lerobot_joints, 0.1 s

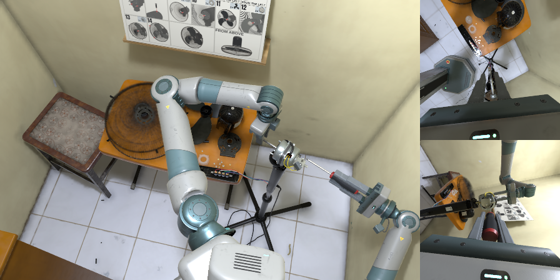R joints 42 2 -30 77 -70 81 -138, 567 158 998, -37 93 0, 30 12 95, 29. L joints 79 76 -65 127 -84 103 -17, 439 418 1002, 0 0 -100, 92 38 0, 25. Torso joints 681. Base. Camera -14 -29 2259, 21 39 -90, 85 -52 -3
{"right_j1.pos": 42.2, "right_j2.pos": 2.4, "right_j3.pos": -30.3, "right_j4.pos": 77.2, "right_j5.pos": -70.2, "right_j6.pos": 81.2, "right_j7.pos": -138.2, "right_grip.pos": 23, "left_j1.pos": 79.2, "left_j2.pos": 76.1, "left_j3.pos": -65.5, "left_j4.pos": 126.5, "left_j5.pos": -83.9, "left_j6.pos": 102.8, "left_j7.pos": -16.9, "left_grip.pos": 20, "t1.pos": 681.5, "forward.pos": 0.0, "left.pos": 0.0, "turn_left.pos": 0.0}

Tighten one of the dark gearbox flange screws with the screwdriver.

{"right_j1.pos": 42.1, "right_j2.pos": 2.4, "right_j3.pos": -30.3, "right_j4.pos": 77.2, "right_j5.pos": -70.1, "right_j6.pos": 81.2, "right_j7.pos": -138.3, "right_grip.pos": 15, "left_j1.pos": 77.5, "left_j2.pos": 76.4, "left_j3.pos": -66.2, "left_j4.pos": 126.7, "left_j5.pos": -85.7, "left_j6.pos": 101.0, "left_j7.pos": -17.4, "left_grip.pos": 20, "t1.pos": 681.6, "forward.pos": 0.0, "left.pos": 0.0, "turn_left.pos": 0.0}
